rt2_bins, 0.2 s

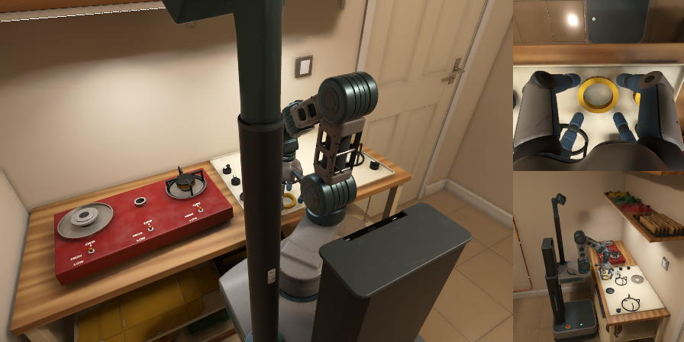R 360 -137 31, 0 0 -100, 72 70 0, 89, tips 0 -54 157, 54 0 157, 0 54 157, -54 0 157. Base. Camera -341 304 711, 74 -35 -57, -45 -89 -3

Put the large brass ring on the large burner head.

0 127 128 121 128 128 128 129 128 130 128 126 128 128 128 126 128 131 128 128 128 128 128
